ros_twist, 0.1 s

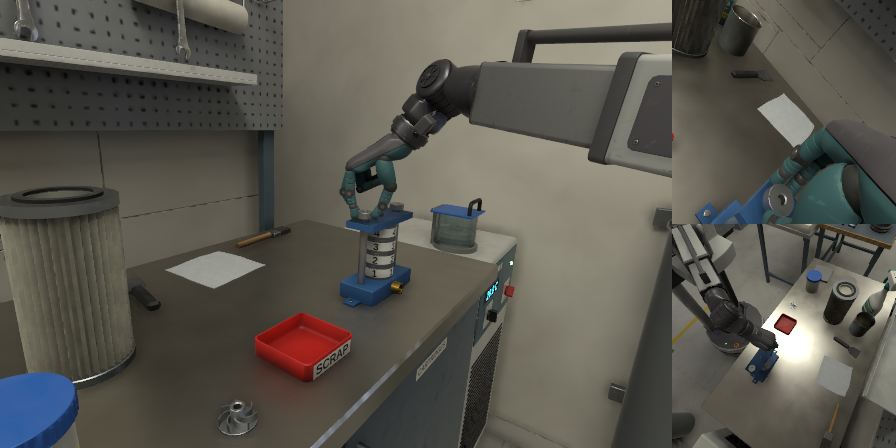R 725 -184 166, -1 -1 -100, 92 38 -1, 20, tips 15 31 121, 24 66 123, 6 66 123, -8 29 65, -17 31 56. Base. Camera 330 340 319, 64 -72 -26, -74 -67 4

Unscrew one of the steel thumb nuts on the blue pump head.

twist: {linear: {x: -0.001, y: -0.004, z: 0.000}, angular: {x: 0.05, y: -0.08, z: 1.38}}
gripper: {position: 0.005}
thumb: {thumb_x: -0.014, thumb_y: -0.054, thumb_z: 0.021}
index: {index_x: 0.005, index_y: 0.034, index_z: 0.010}
middle: {middle_x: -0.002, middle_y: 0.021, middle_z: 0.003}
ring: {ring_x: 0.002, ring_y: -0.001, ring_z: 0.010}
little: {little_x: 0.000, little_y: 0.000, little_z: 0.000}
cmd_vel: {linear: {x: 0.000, y: 0.000}, angular: {z: 0.00}}
